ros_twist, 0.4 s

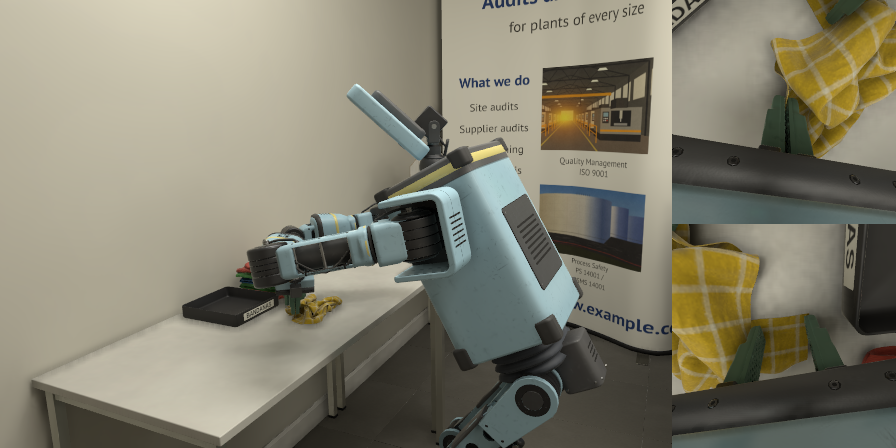R 620 -78 19, -2 6 -100, 100 9 -2, 42. L 552 20 36, 22 -26 -94, -77 -64 0, 2. Base. Camera -406 1386 616, 50 -85 -19, -87 -50 -4

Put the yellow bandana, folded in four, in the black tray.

right_twist: {linear: {x: -0.004, y: -0.001, z: -0.009}, angular: {x: 0.00, y: 0.00, z: -0.02}}
right_gripper: {position: 0.042}
left_twist: {linear: {x: 0.000, y: 0.000, z: 0.000}, angular: {x: 0.00, y: 0.00, z: 0.00}}
left_gripper: {position: 0.004}
cmd_vel: {linear: {x: 0.000, y: 0.000}, angular: {z: 0.000}}
